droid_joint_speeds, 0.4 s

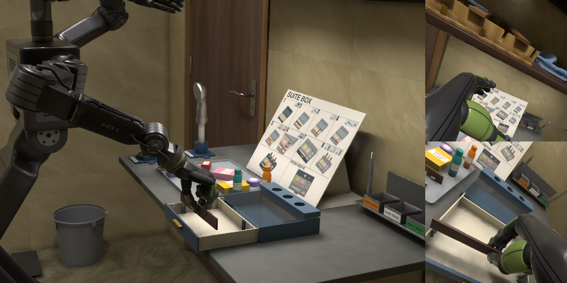R joints 79 121 -104 108 102 -26 -18, 268 -579 67, 7 2 -100, 99 -11 7, 0, tips 15 40 124, 25 52 126, 6 54 125, -11 43 56, -22 42 51. L joints 114 12 -56 114 58 -92 143, 369 -123 550, 29 -87 -39, -95 -31 -2, 96, tips 15 12 123, 21 -106 124, 4 -106 125, -13 -107 122, -28 -104 102. Torso joints 444. Camera -328 -1829 598, 44 86 -25, 89 -45 2

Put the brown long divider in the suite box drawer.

[0.02, 0.00, -0.02, -0.03, 0.03, 0.03, 0.02, 1.00, 0.000, 0.000, 0.000, -0.002, -0.003, -0.003, 0.000, 0.000, 0.000, 0.000, 0.000, 0.000, 0.000, 0.000, 0.000, 0.00, 0.00, 0.00, 0.00, 0.00, 0.00, 0.00, 0.00, 0.000, 0.000, 0.000, 0.000, 0.000, 0.000, 0.000, 0.000, 0.000, 0.000, 0.000, 0.000, 0.000, 0.000, 0.000, 0.000]
